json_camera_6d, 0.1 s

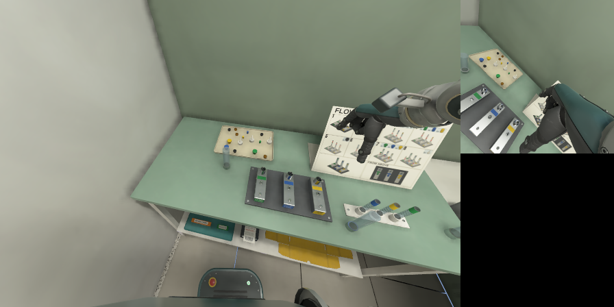R 318 -34 408, 0 64 77, 2 -77 64, 72, tips 15 -12 123, 15 105 124, 6 44 75, -10 41 66, -21 39 60. Base. Camera 1477, 0 -64 -77
{"arm": {"position": [0.318, -0.034, 0.408], "rotation": [-1.000, -0.013, 0.013, 0.018, -0.766, 0.642], "gripper": 0.072, "thumb": [0.015, -0.012, 0.123], "index": [0.015, 0.105, 0.124], "middle": [0.006, 0.044, 0.075], "ring": [-0.010, 0.041, 0.066], "little": [-0.021, 0.039, 0.060]}, "base": [0.000, 0.000, 0.000]}

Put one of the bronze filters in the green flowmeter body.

{"arm": {"position": [0.319, -0.034, 0.409], "rotation": [-1.000, -0.013, 0.013, 0.019, -0.767, 0.641], "gripper": 0.071, "thumb": [0.015, -0.012, 0.123], "index": [0.016, 0.106, 0.124], "middle": [0.006, 0.043, 0.075], "ring": [-0.010, 0.041, 0.066], "little": [-0.021, 0.039, 0.060]}, "base": [0.014, 0.039, 0.007]}
